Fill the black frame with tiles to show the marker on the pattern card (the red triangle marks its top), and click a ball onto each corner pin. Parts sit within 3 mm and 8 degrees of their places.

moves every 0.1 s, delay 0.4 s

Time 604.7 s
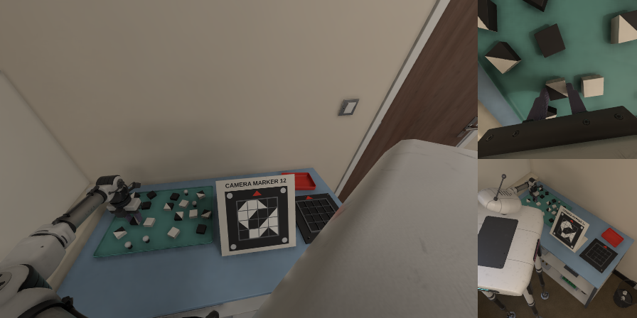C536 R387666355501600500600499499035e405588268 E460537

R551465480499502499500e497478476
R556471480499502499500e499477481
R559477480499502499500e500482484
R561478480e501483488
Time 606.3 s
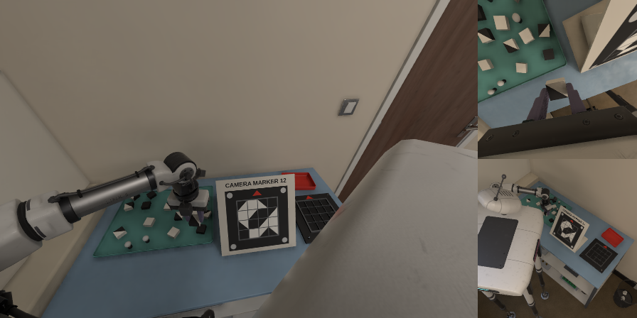C536 R473625328500600500600500493035e408556265 E460537

R567500497
R567503500500499499500
R567505502500498499500e549511558
R566507504500498499500e553515554
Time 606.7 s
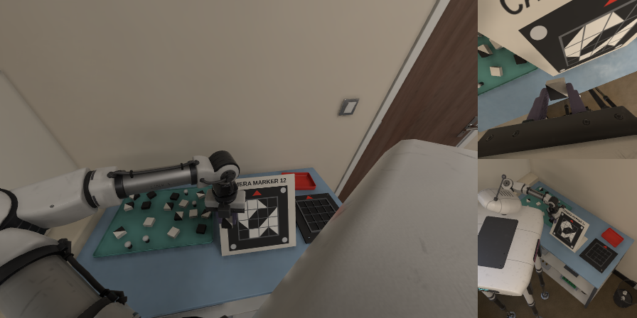C536 R497622325500600500600500494035e415554282 E460537

R565510506500498499500
R565512508501498500500
R565513510501497500500
R564515513500497499500e561508526
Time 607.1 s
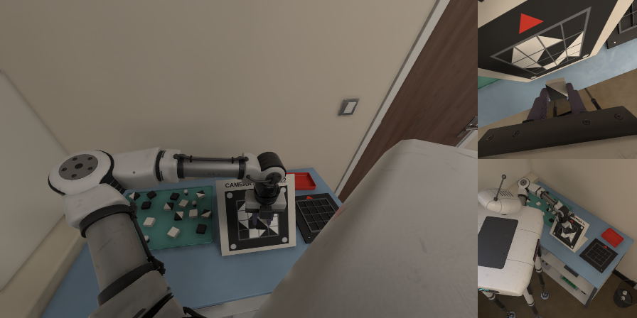C536 R525624325500600499600500496035e434555307 E460537

R562518515500497499500
R561519517501497499500
R561520518501497499500e559515511
R560521520501497499500e559518507
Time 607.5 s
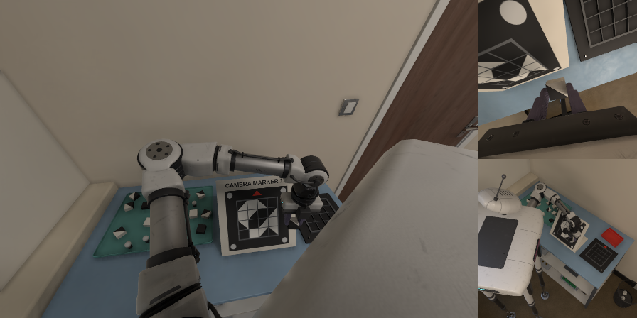C536 R553629328499600499600501500035e460559325 E460537

R559522522501497499500e559521503
R558524523501496499500e558521498
R556526524501496499500e557521493
R551529523501497499500e553526490
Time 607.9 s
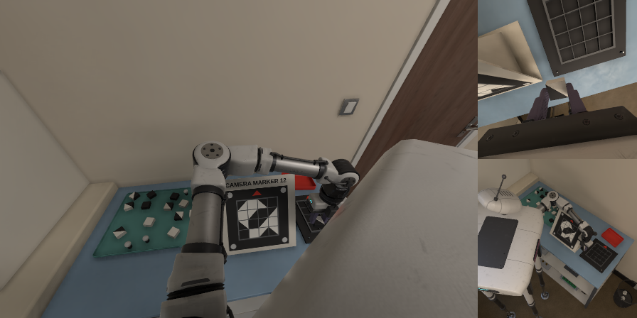C536 R579637334500600499600500504035e486564332 E460537

R544531522501498499500e548525487
R531526517501498499500
R518517512
R508508508
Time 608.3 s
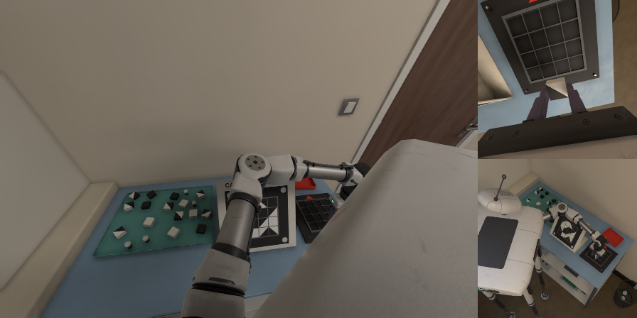C536 R603648343500600499600500510035e511573331 E460537

hold
R500500501500500500500
hold
R499500501
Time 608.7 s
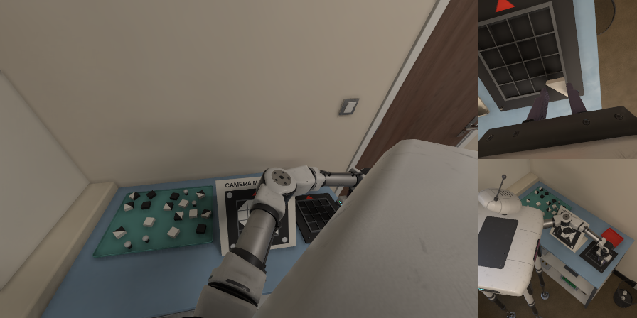C536 R615657348500600499599500512035e528582326 E460537

R498505501
R497510500500500501500
R498512500
R500510500
R500509500
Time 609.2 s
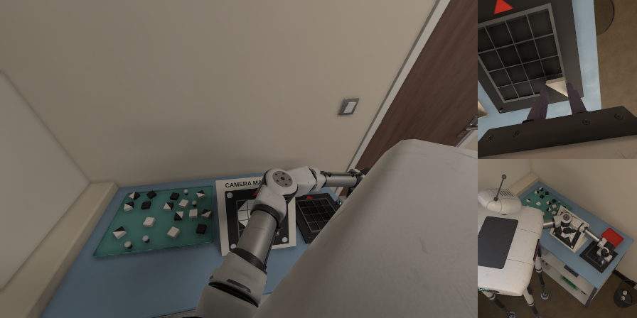C536 R615658349500600499599500512035e529583326 E460537

R500508500
R500507500
R500505500
hold
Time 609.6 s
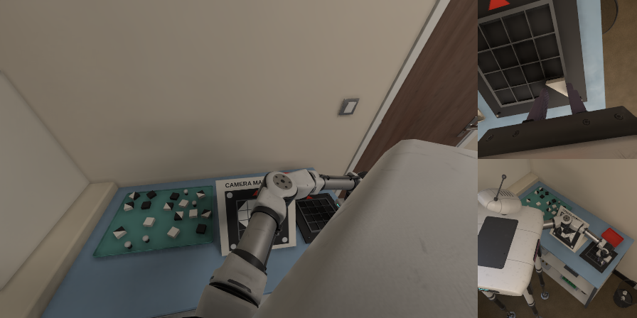C536 R614663349499600499599501512035e529586326 E460537

hold
hold
R500500500500500500514
R500500500500500500512
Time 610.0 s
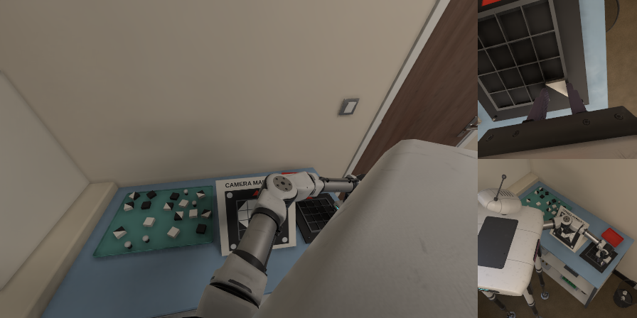C536 R614665349499600499599501512035e529587325 E460537

hold
hold
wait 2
R500495502
R500486505500499500500
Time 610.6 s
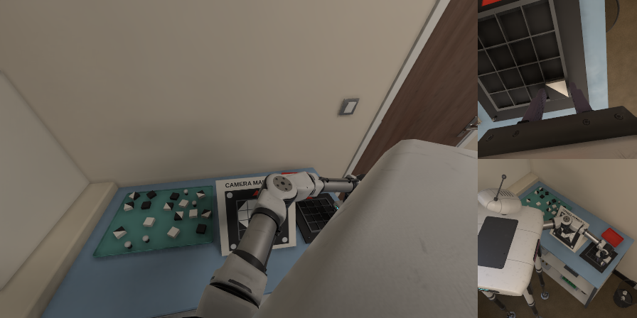C536 R614665349499600499599501512047e529587325 E460537

R493478515500495500500
R482473528500490500500e487484506
R470476538500486500500e479484508
R461483541500484500500e474488510
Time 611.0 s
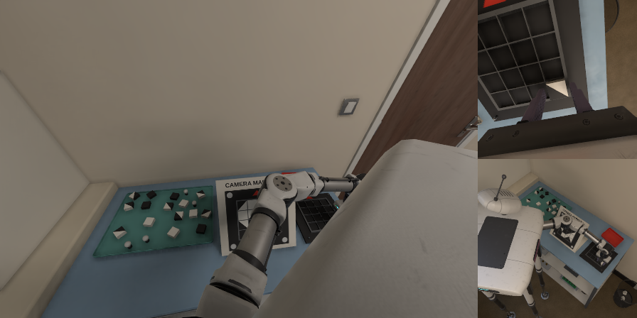C536 R614663350500600499599501512047e529586325 E460537

R456489541500484500500e470493510
R454491540500484500500e469495509
R452493538500484501500e470496507
R450495535501483501500e469496507
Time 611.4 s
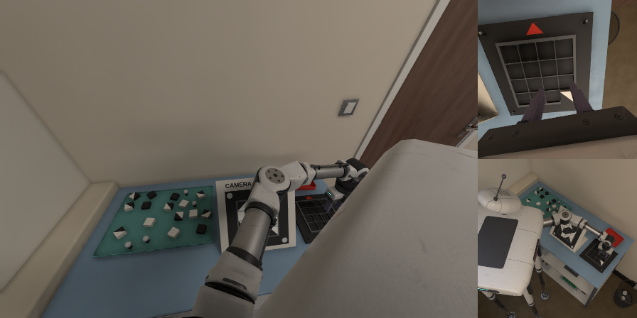C536 R603654364500600500595501530047e521580329 E460537

R448497532502483501500e466495506
R446499530502483502500e465494503
R444500527502484502500
R443501524502484502500
